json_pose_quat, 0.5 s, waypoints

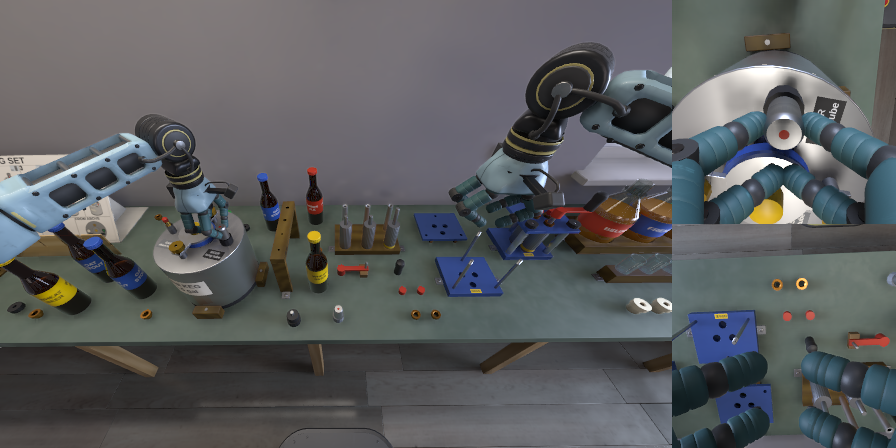R 437 -260 1072, 0 0 -100, 2 100 0, 16, tips 18 -16 109, 19 17 109, -19 16 109, -19 -16 109. L 523 288 964, 0 0 -100, -100 7 0, 17, tips 18 17 131, 19 -17 131, -19 -6 127, -19 6 127. Base. Head 0 45. Camera 136 0 1369, 70 0 -71, 0 -100 0
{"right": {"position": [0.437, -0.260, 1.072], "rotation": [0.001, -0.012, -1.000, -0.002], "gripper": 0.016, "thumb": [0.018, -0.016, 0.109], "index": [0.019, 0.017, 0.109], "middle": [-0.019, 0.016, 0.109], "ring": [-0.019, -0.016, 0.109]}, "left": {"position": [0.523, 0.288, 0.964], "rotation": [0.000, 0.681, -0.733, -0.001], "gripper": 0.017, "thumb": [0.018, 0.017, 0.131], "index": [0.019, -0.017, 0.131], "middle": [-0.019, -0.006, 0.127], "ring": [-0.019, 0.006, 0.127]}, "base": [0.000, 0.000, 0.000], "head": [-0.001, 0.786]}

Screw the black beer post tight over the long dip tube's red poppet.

{"right": {"position": [0.436, -0.260, 1.071], "gripper": 0.017, "ring": [-0.019, -0.016, 0.108]}, "left": {"position": [0.523, 0.289, 0.964], "rotation": [0.000, 0.669, -0.743, -0.001], "gripper": 0.029, "thumb": [0.018, 0.023, 0.131], "index": [0.019, -0.023, 0.131], "middle": [-0.019, -0.015, 0.129], "ring": [-0.019, 0.015, 0.129]}}
